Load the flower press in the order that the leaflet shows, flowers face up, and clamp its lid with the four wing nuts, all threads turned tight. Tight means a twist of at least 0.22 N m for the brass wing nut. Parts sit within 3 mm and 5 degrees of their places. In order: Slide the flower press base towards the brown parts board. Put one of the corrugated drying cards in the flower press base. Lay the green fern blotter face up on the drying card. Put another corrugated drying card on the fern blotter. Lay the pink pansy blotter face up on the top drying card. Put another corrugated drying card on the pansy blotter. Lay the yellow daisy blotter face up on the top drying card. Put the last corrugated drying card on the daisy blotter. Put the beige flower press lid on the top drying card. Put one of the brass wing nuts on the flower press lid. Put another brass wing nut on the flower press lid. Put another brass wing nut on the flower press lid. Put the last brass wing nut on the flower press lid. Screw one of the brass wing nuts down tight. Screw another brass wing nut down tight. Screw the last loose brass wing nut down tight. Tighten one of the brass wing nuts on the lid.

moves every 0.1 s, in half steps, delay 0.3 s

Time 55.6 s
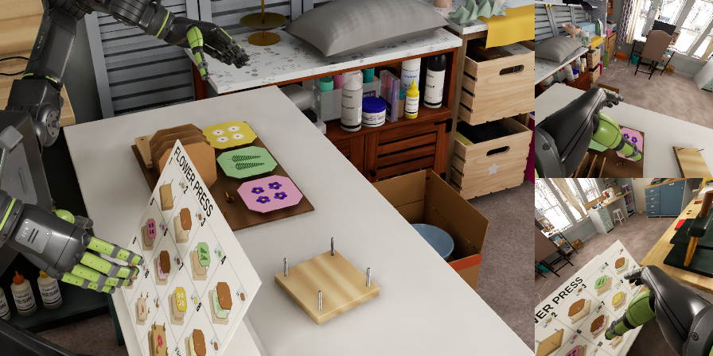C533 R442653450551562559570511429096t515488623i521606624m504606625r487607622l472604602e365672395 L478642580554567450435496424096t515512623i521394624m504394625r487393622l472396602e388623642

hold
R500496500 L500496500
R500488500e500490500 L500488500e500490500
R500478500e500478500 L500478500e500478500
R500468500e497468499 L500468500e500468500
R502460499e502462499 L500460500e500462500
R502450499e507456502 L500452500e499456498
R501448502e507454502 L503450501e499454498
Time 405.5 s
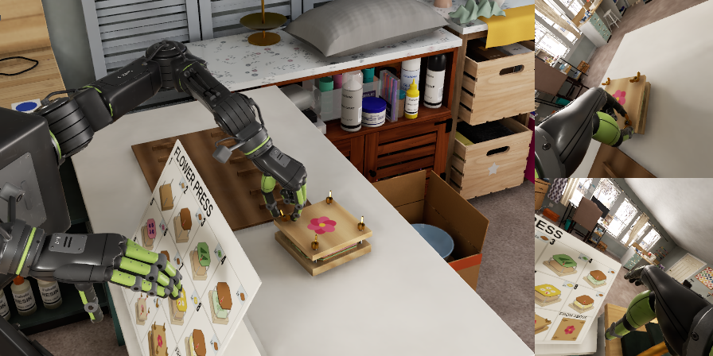C533 R456651419543590503590457505096t515488623i521606624m504607625r487607622l472605602e352621370 L506700531500600500420500560011t515471624i515434626m507456575r490460566l479461559e444653608

L498498501499586498500
L498498501499590498500
L498498501502600499500
L498498501503608501500i500501500e568474439
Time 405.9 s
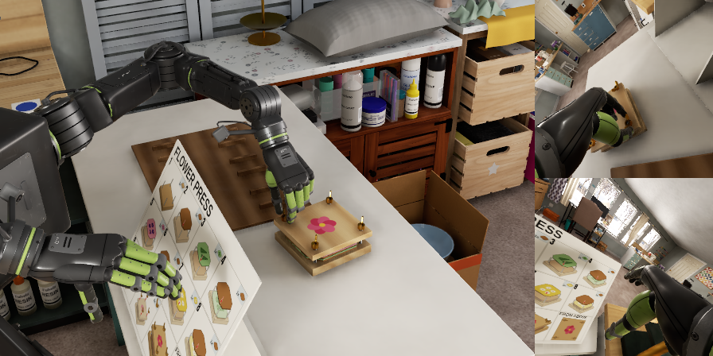C533 R456651419543590503590457505096t515488623i521606624m504607625r487607622l472605602e352621370 L506700531500600500470500595010t516471624i515436625m507456575r490460566l479461559e447651606

L498498501501612502500
L498496501500598500500t498500500e561480431
L497492499500522500500i500501499
L497484499502438499500
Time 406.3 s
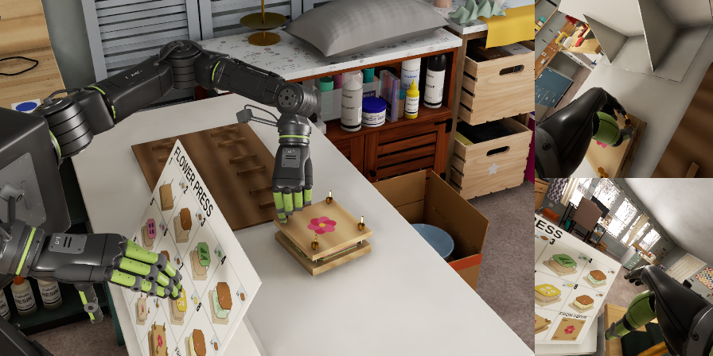C533 R456651419543590503590457505096t515488623i521606624m504607625r487607622l472605602e352620370 L506700531500600500536500593010t516471624i515436626m507456575r490460566l479461559e460647594

L496476501499396498500
L498476501499388498500t501500500i499499501
L499482498497394499500
L501492496497404499500
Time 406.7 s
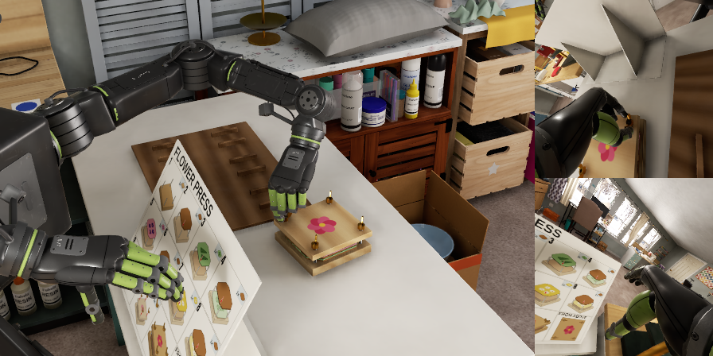C533 R456651419543590503590457505096t515488623i521606624m504607625r487607622l472605602e352621370 L506698531500600501534499594009t514471624i515437625m507456575r490460566l479461559e456647599

L499496496500410500500
L497496497500412500500
L497496497499414498500
L497498499500412500500
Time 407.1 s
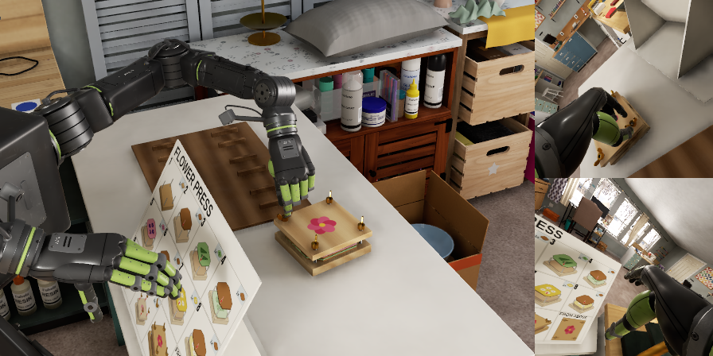C533 R456651419543590503590457505096t515488623i521606624m504607625r487607622l472605602e352621370 L507696531500600501459499591010t515471624i515436626m507456575r490460566l479461559e445652608

L499498498500410500500
L501498497500408500500e535476473
L500498500500402500500
L501496502502396499500e566456444
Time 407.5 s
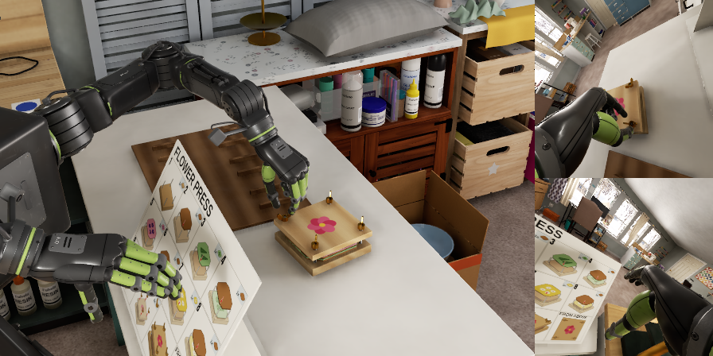C533 R456651419543590503590457505096t515488623i521606624m504607625r487607622l472605602e352621370 L506695531500600500412500548010t515471624i515436626m507456575r490460566l479461559e445652607

L500500500503392501500
L503496501503388501500e574444412
L499498503503386501500
L499496503504404501500
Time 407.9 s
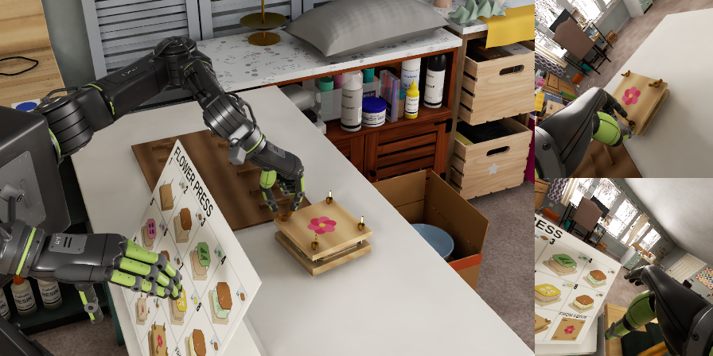C533 R456651419543590503590457505096t515488623i521606624m504607625r487607622l472605602e352620370 L506695531500600499403500477010t515471624i515436626m507456575r490460566l479461559e458644597

L497498499503446501500
hold
hold
hold
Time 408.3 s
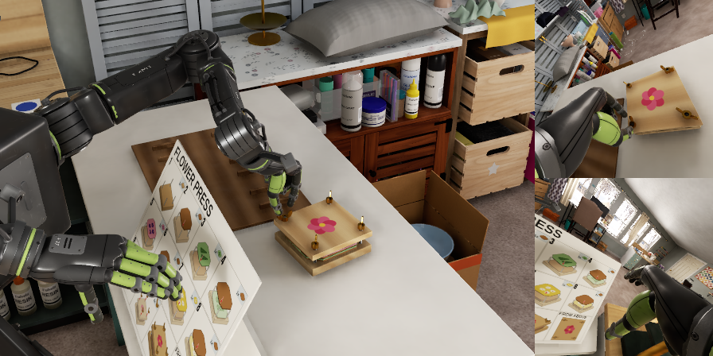C533 R456651419543590503590457505096t515488623i521606624m504607625r487607622l472605602e352621370 L507695531501600500443500418010t515471624i515436626m507456575r490460566l479461559e468638582

hold
L498498501
hold
hold
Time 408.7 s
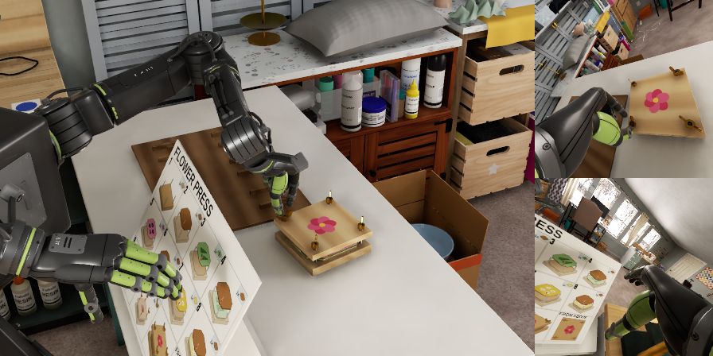C533 R456651419543590503590457505096t515488623i521606624m504607625r487607622l472605602e352621370 L507695531500600500445500416010t515471624i515436626m507456575r490460566l479461559e468638582

hold
L496514501
L496528501500508500500
L498522501500546500500e482510529
L500508500500588500500e457514565
L496500499498608501500e438530584
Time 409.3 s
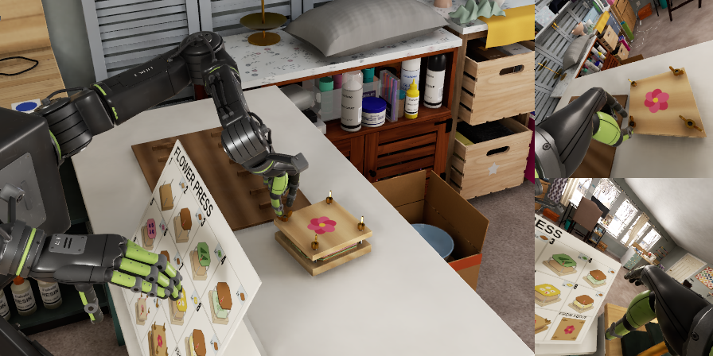C533 R456651419543590503590457505096t515488623i521606624m504607625r487607622l472605602e352621370 L506698531500600500445500417010t515471624i515436626m507456575r490460566l479461559e468639582

L496500499498612501500i500500499
L497498499497608499500
L497498499497604499500
L499498496497598499500t498500500
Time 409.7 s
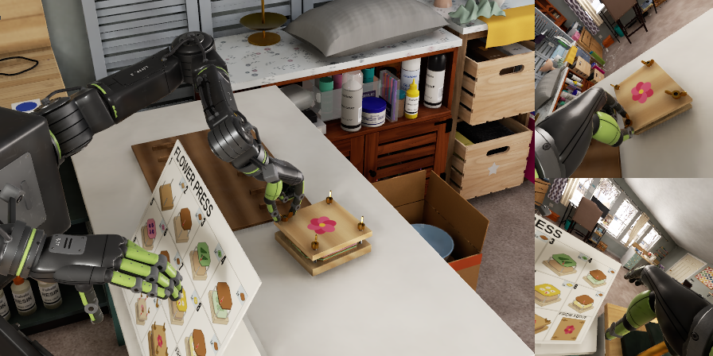C533 R456651419543590503590457505096t515488623i521606624m504607625r487607622l472605602e352620370 L506700531499600500403499476011t516471624i515435626m507456575r490460566l479461559e457645598

L499496496497590499500
L499496498497586499500t499500500
L500498500497584499500i500502500
L500498500499584498500
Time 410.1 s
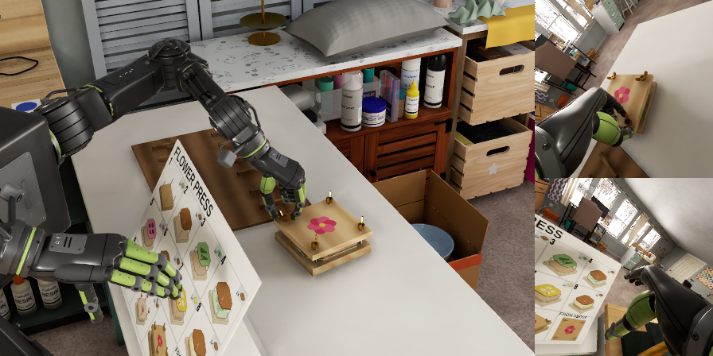C533 R456651419543590503590457505096t515488623i521606624m504607625r487607622l472605602e352620370 L506700531499600501408499539011t515471624i515434625m507456575r490460566l479461559e445652608

L500498500499584498500t501499500
L497498499500588500500
L498498501500590500500
L498498501500598500500t499499500e556474454
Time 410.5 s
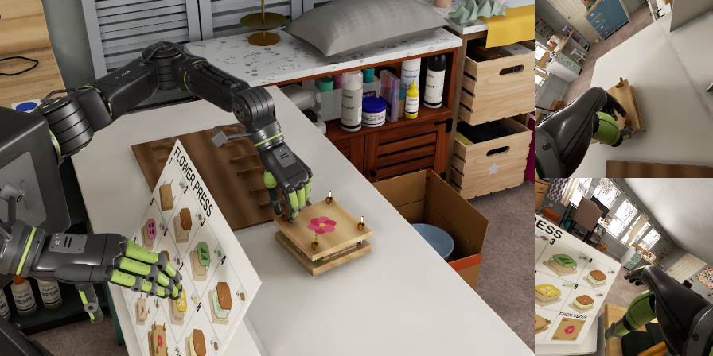C533 R456651419543590503590457505096t515488623i521606624m504607625r487607622l472605602e352620370 L506700531500600500455500589011t515472625i515435625m507456575r490460566l479461559e445652608

L498498501500608500500i501502500
L497496499500612500500
L497496499500598500500i501503500
L497490499500520500500i500503499
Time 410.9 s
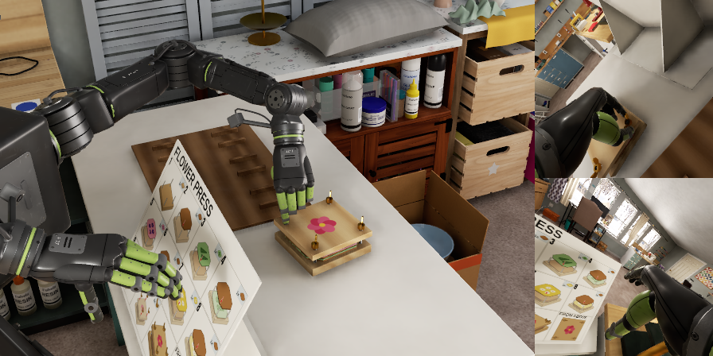C533 R456651419543590503590457505096t515488623i521606624m504607625r487607622l472605602e352621370 L506700531500600501526500596010t516471625i515434626m507456575r490460566l479461559e457647598

L497484499500436500500i500503499
L496476501499396498500i500500499
L496476501499390498500i500498500
L499484498499396498500
